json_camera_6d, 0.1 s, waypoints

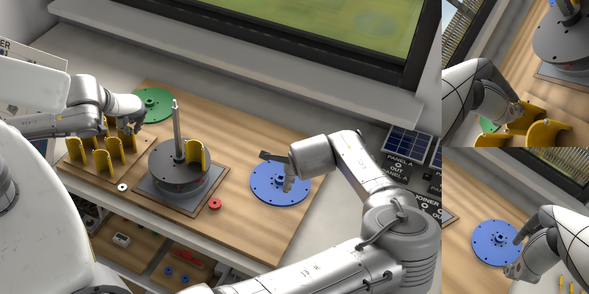R 159 75 1248, -16 65 74, 32 -68 66, 23, tips 14 23 134, 17 78 136, 7 47 80, -11 44 71. L -237 -44 1428, -8 54 84, -86 39 -33, 0, tips 17 -42 134, 18 -56 135, 7 -47 75, -11 -43 67. Camera 1086, 0 -70 -72
{"right": {"position": [0.159, 0.075, 1.248], "rotation": [-0.934, -0.344, 0.096, 0.319, -0.679, 0.661], "gripper": 0.023, "thumb": [0.014, 0.023, 0.134], "index": [0.017, 0.078, 0.136], "middle": [0.007, 0.047, 0.080], "ring": [-0.011, 0.044, 0.071]}, "left": {"position": [-0.237, -0.044, 1.428], "rotation": [0.503, 0.746, -0.435, -0.861, 0.389, -0.328], "gripper": 0.000, "thumb": [0.017, -0.042, 0.134], "index": [0.018, -0.056, 0.135], "middle": [0.007, -0.047, 0.075], "ring": [-0.011, -0.043, 0.067]}}

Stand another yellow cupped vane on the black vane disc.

{"right": {"position": [0.160, 0.074, 1.248], "rotation": [-0.931, -0.350, 0.101, 0.327, -0.678, 0.659], "gripper": 0.023, "thumb": [0.014, 0.023, 0.134], "index": [0.016, 0.078, 0.136], "middle": [0.007, 0.047, 0.080], "ring": [-0.011, 0.044, 0.071]}, "left": {"position": [-0.236, -0.044, 1.428], "rotation": [0.505, 0.743, -0.439, -0.860, 0.394, -0.324], "gripper": 0.000, "thumb": [0.018, -0.054, 0.130], "index": [0.020, -0.044, 0.131], "middle": [0.007, -0.047, 0.075], "ring": [-0.011, -0.043, 0.066]}}
